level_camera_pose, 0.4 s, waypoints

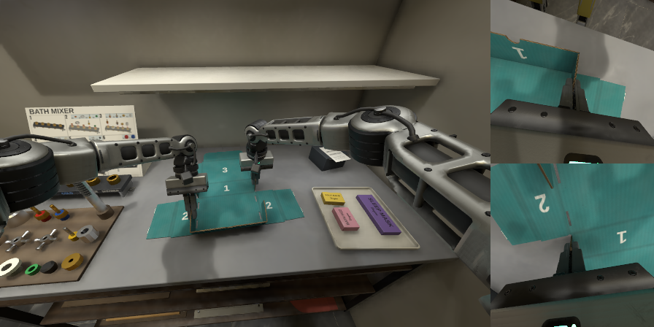R 37 436 451, 0 100 2, -99 0 -14, 2. L -162 430 298, 7 88 -48, -99 1 -14, 2. Base. Head -8 38. Camera 1292, 0 62 79, 100 0 0
R509609363500600502401500486002 L460607325507588452401501486002 B500500500 E500500

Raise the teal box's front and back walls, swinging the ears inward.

R510608361498598519401500486000 L459610326509579439401500486034
